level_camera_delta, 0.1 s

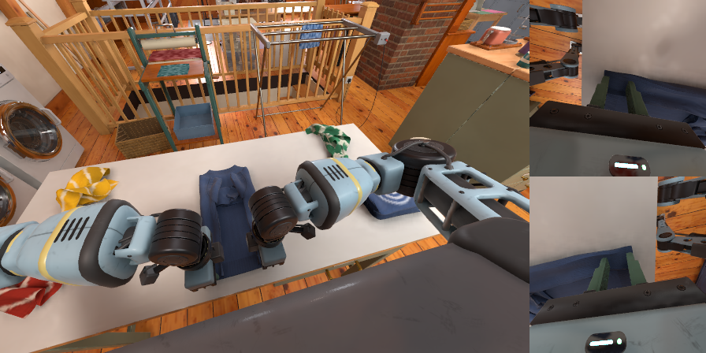R -1 497 156, -7 100 -2, 25 -1 -97, 31. L -128 497 120, 5 100 2, -26 0 97, 31. Base. Head -15 50. Camera 1314, 0 77 64, 100 0 0

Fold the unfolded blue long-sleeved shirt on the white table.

R501503500500500500490 L500502500500500500490 B500500500
